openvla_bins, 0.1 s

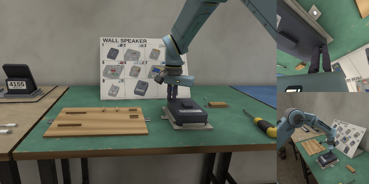R 124 18 694, -3 95 31, -90 -16 41, 8. Base. Camera 1091, 3 -95 -31

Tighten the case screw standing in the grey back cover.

128 128 129 127 170 141 20 128 128 128
